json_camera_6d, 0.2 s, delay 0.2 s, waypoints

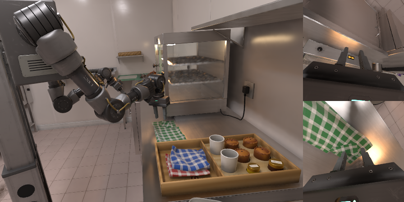R 53 88 1040, 13 92 36, -85 -8 52, 43. L -179 -41 1282, 59 66 46, -41 -25 88, 33. Base. Camera 456, -7 -95 -30
{"right": {"position": [0.053, 0.088, 1.040], "rotation": [-0.510, 0.371, -0.776, -0.850, -0.082, 0.520], "gripper": 0.043}, "left": {"position": [-0.179, -0.041, 1.282], "rotation": [-0.696, 0.707, -0.121, -0.407, -0.250, 0.879], "gripper": 0.033}, "base": [0.000, 0.000, 0.000]}

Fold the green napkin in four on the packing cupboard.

{"right": {"position": [0.053, 0.089, 1.037], "rotation": [-0.597, 0.349, -0.722, -0.791, -0.106, 0.603], "gripper": 0.043}, "left": {"position": [-0.179, -0.041, 1.282], "rotation": [-0.696, 0.707, -0.121, -0.407, -0.250, 0.879], "gripper": 0.033}, "base": [0.000, 0.000, 0.001]}
